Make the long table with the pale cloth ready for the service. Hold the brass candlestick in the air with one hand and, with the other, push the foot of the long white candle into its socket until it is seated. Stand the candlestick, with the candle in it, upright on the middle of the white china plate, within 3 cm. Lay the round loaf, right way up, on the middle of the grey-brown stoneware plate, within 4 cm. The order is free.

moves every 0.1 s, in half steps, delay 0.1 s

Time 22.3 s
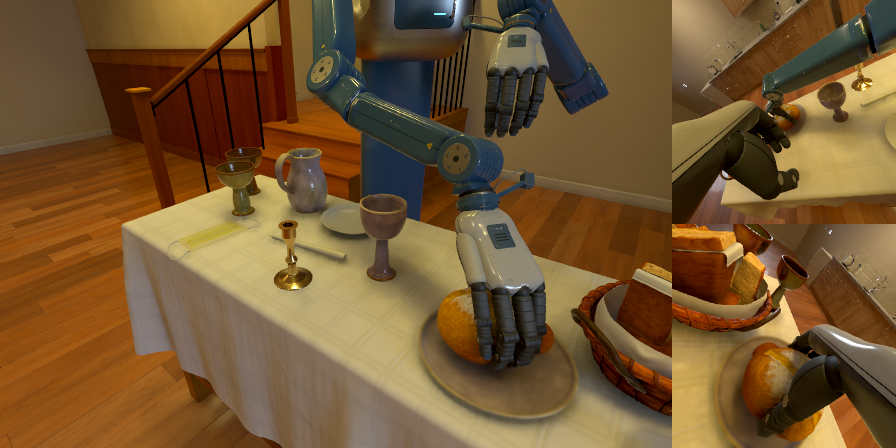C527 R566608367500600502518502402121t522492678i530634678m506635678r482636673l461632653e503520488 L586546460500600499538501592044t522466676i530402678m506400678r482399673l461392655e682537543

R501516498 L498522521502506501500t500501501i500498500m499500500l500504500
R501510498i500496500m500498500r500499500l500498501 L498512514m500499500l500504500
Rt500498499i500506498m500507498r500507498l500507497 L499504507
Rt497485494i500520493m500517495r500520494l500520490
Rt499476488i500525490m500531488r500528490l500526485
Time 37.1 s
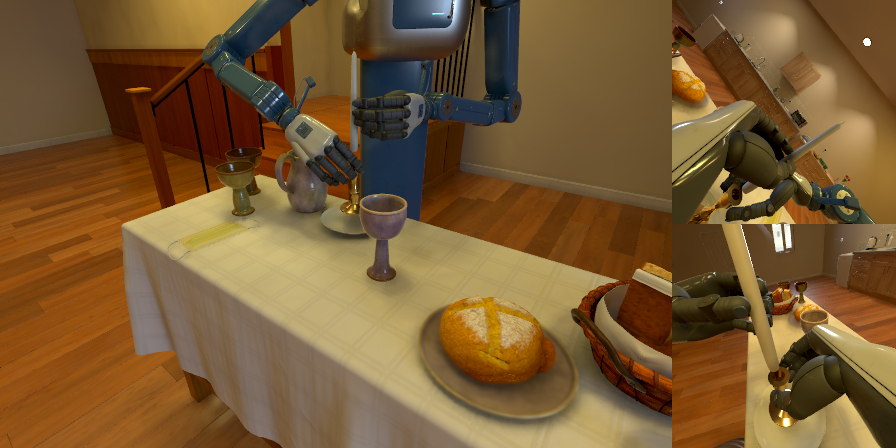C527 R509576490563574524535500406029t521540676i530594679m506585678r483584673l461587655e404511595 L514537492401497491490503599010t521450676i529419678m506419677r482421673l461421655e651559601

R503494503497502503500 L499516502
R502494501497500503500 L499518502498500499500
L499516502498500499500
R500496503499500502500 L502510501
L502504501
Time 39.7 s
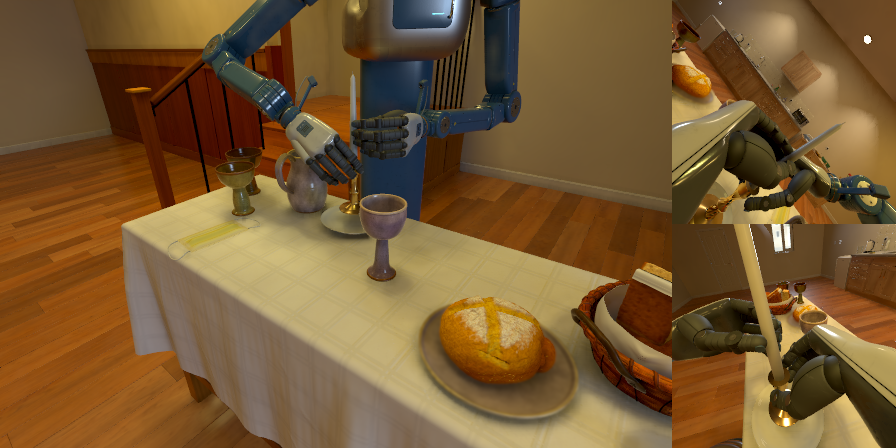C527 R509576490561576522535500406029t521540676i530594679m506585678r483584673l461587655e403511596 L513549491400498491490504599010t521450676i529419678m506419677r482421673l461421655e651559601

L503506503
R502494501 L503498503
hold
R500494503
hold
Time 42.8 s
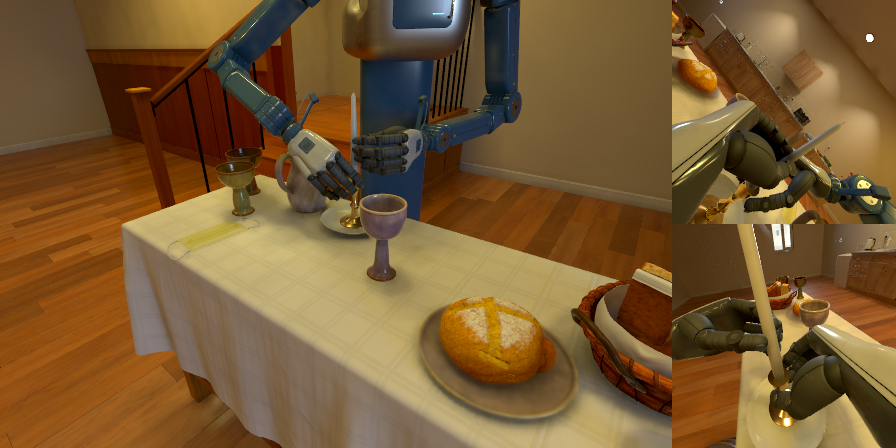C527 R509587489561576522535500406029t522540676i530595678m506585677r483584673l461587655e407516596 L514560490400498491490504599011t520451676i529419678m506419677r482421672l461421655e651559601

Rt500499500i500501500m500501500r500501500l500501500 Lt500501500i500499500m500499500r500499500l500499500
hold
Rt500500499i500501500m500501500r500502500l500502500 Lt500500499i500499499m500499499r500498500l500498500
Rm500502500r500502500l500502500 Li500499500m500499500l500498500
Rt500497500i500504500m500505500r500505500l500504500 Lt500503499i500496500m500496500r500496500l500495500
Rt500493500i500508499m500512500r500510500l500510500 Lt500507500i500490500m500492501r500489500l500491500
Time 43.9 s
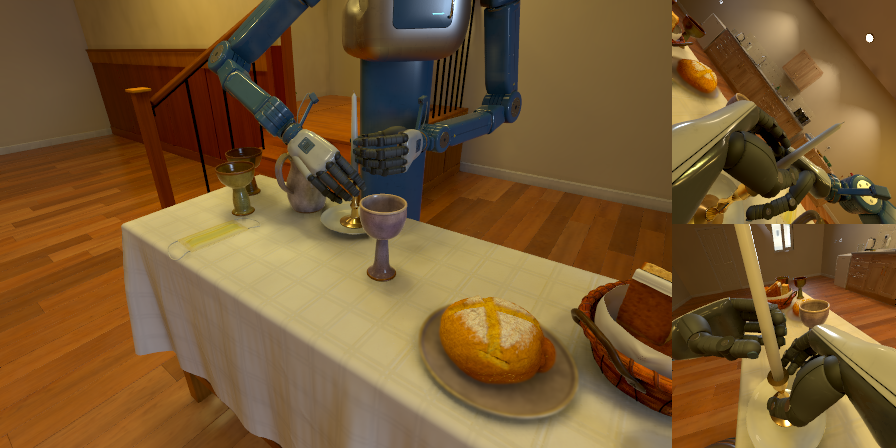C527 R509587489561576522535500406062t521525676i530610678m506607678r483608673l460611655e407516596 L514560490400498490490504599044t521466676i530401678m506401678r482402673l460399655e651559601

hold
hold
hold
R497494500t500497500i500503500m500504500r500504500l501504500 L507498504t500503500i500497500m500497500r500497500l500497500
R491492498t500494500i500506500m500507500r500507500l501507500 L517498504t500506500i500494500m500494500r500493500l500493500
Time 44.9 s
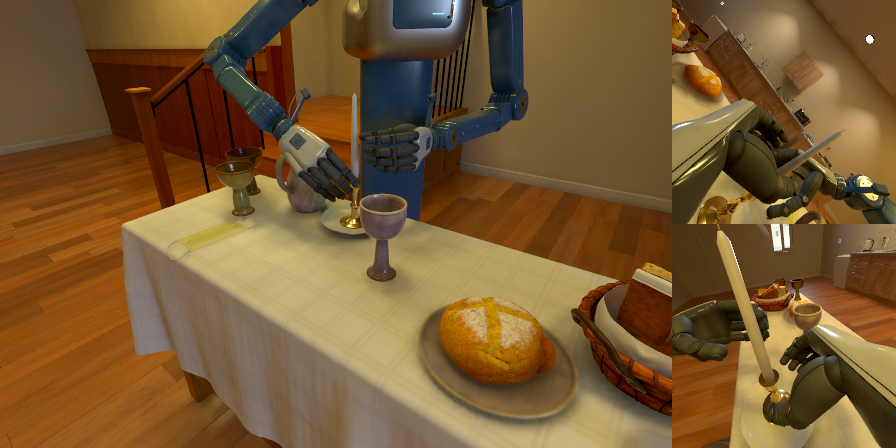C527 R501582486561576522534499406078t521517676i530616678m505616678r482616673l461619655e402509595 L523557491400498490490504599075t521481676i530386678m505385678r482384673l461383655e662556602

R433454477 L549420504
R437454478 L542418506
R446460483 L535426506
R462470489 L526446504
R477482493 L516466503
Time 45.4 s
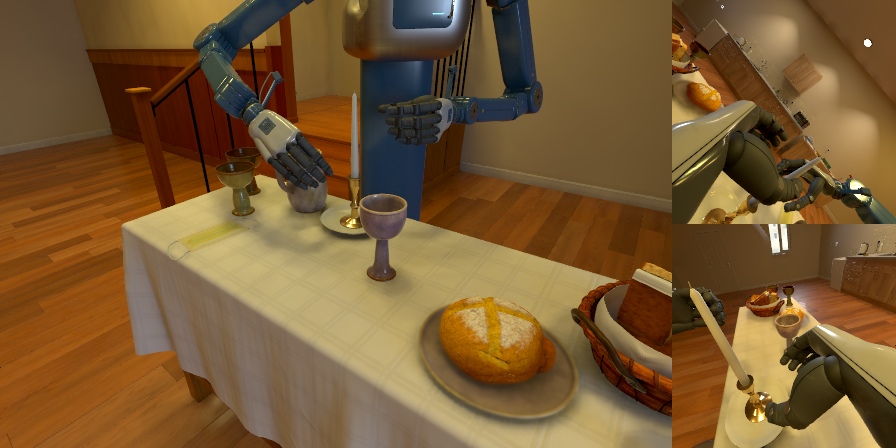C527 R484571480561576522534499406078t521517676i530616678m505616678r482617673l461619655e397501594 L535537492400499490490504599078t521483676i530384678m505384678r482383673l461380655e673552603

R491490498 L509482502
hold
hold
hold
hold
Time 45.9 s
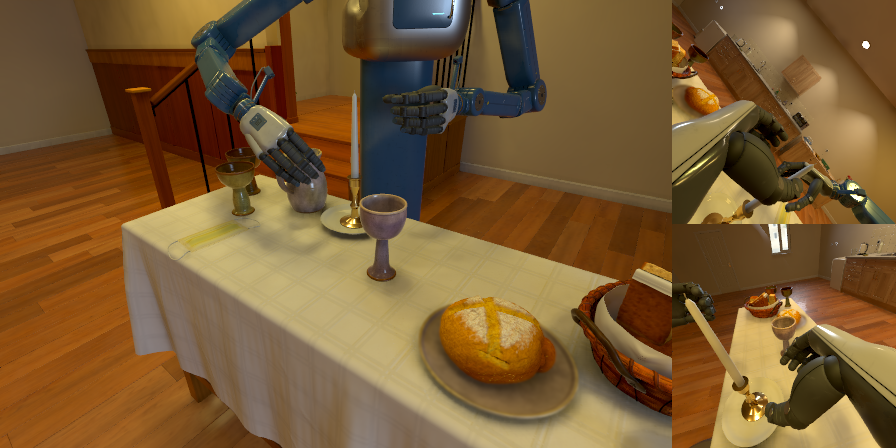C527 R482569480561576522535500406078t521517676i530616678m505616678r482617673l461619655e397501594 L536535492400498491490504599078t521483676i530384678m505384678r482383673l461380655e673552603

hold
hold
hold
hold
hold
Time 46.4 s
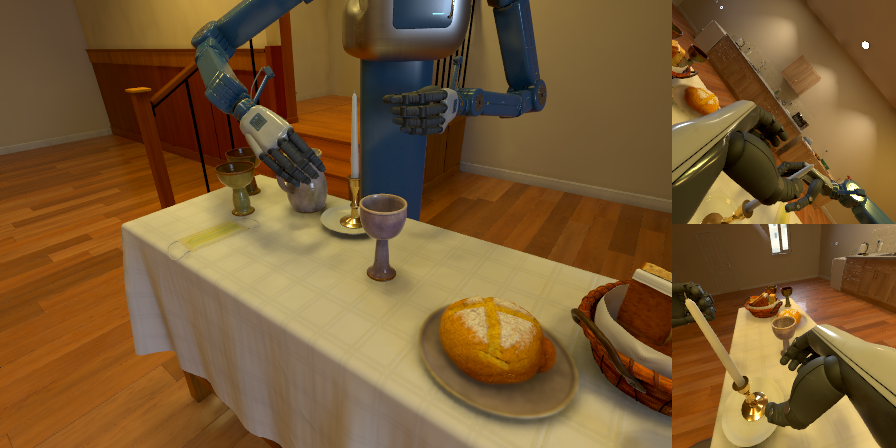C527 R482569480561576522535500406078t521517676i530616678m505616678r482617673l461619655e397501594 L536535492400498491491504599078t521483676i530384678m505384678r482383673l461380655e673552603

hold
hold
hold
hold
hold
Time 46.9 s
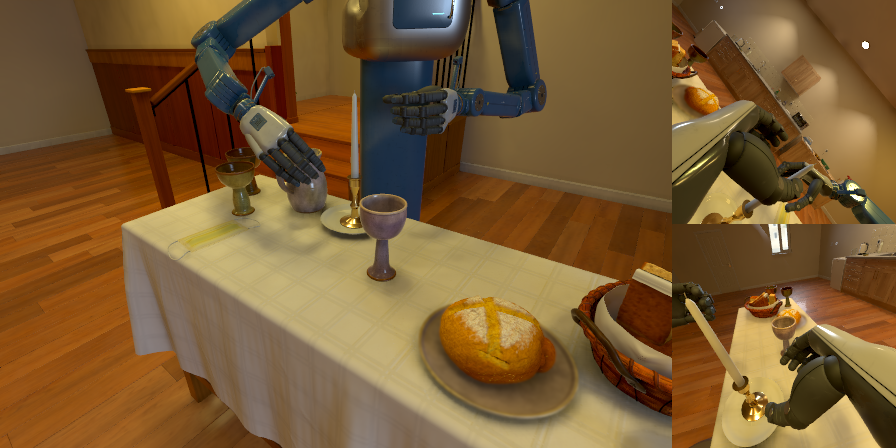C527 R482569480561576522535500406078t521517676i530616678m505616678r482617673l461619655e397501594 L536535492400498491491504599078t521483676i530384678m505384678r482383673l461380655e673552603

done
